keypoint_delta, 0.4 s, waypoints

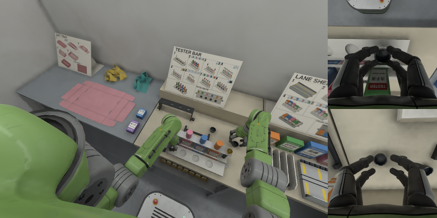R 447 795 354, 0 100 0, -92 0 40, 36, tips 18 -26 147, 18 26 147, -18 26 147, -18 -26 147. L 32 791 325, 0 100 1, -91 -1 41, 16, tips 19 16 145, 18 -16 145, -18 -16 145, -18 16 145. Base. Camera 847, 0 80 60, 100 0 0

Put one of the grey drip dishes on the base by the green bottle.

R500499499504501498495501502t500500500i500500500m500500500r500500500 L509509499516501492489500505t500493497i500513495m500514494r500487495 B500500500
